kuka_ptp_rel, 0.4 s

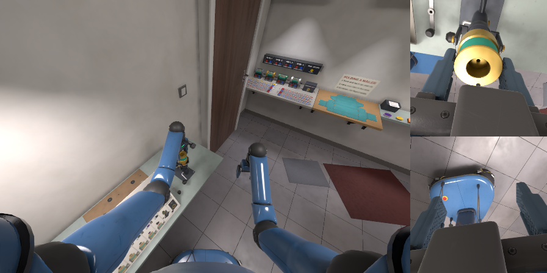R joints 1 14 101 0 -115 -1, 508 -224 233, 0 0 -100, 0 -100 0, 94. L joints -6 35 69 0 -105 61, 632 157 244, 0 0 -100, 82 -57 0, 58. Torso joints 835. Base. Camera 111 2 962, 69 1 -72, 2 -100 0

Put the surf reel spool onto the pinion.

R: PTP_REL {A1 -0.05, A2 0.09, A3 -0.17, A4 -0.02, A5 0.04, A6 0.04}
L: PTP_REL {A1 0.05, A2 -0.18, A3 -0.93, A4 0.02, A5 1.07, A6 -0.05}
L: GRIP(49.1)
